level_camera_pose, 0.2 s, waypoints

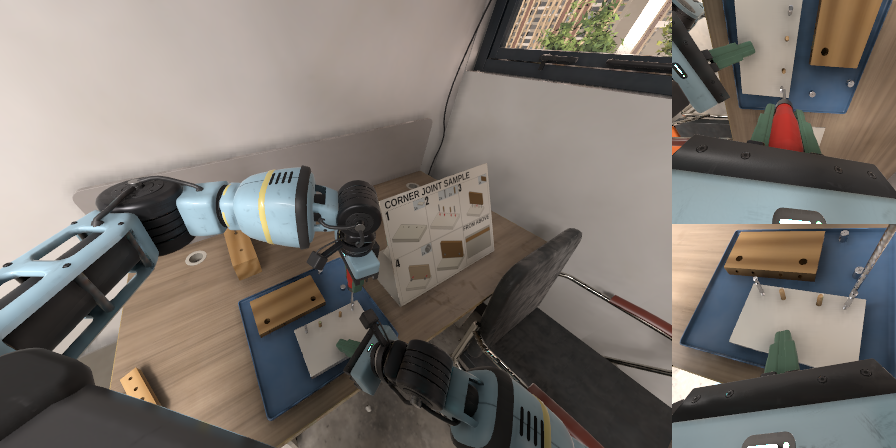R 16 541 203, -58 69 44, 60 -1 80, 0. L 40 427 298, 2 100 4, -35 -3 94, 27. Base. Camera 579, 0 66 76, 100 0 0
R504635301442569544560499580000 L510607325502600504465497594027 B500500500

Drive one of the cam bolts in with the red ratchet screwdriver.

R504637301444570543560499580000 L510607324502600503429499570000
